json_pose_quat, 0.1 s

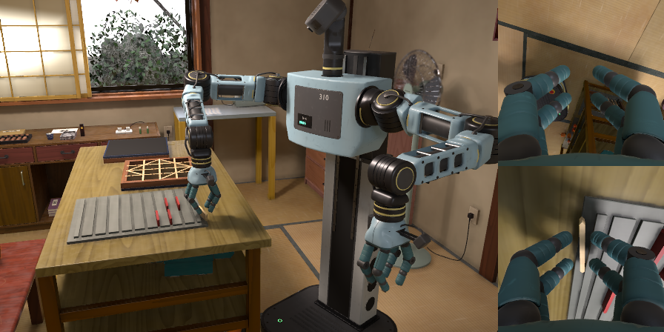R 450 -148 42, 0 1 -100, 97 -26 0, 19, tips 19 -17 131, 19 18 131, -19 18 131, -19 -18 131. L 424 483 89, 0 5 -100, 99 -14 0, 24, tips 19 20 131, 19 -20 131, -19 -20 130, -19 21 131. Base. Camera 1133 915 587, -60 -74 -31, -77 63 0
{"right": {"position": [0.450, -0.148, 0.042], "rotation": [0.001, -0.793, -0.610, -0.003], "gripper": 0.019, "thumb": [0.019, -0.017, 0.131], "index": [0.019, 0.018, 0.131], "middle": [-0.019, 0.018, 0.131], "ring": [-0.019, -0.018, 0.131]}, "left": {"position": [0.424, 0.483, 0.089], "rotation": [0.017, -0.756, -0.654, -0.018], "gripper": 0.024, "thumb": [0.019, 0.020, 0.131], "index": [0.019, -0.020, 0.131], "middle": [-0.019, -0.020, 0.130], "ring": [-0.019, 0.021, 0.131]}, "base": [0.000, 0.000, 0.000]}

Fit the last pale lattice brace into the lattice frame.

{"right": {"position": [0.450, -0.150, 0.029], "rotation": [-0.001, -0.793, -0.610, -0.004], "gripper": 0.009, "thumb": [0.019, -0.011, 0.131], "index": [0.019, 0.012, 0.131], "middle": [-0.019, 0.013, 0.131], "ring": [-0.019, -0.012, 0.131]}, "left": {"position": [0.424, 0.483, 0.088], "thumb": [0.019, 0.021, 0.131], "index": [0.019, -0.021, 0.131]}}
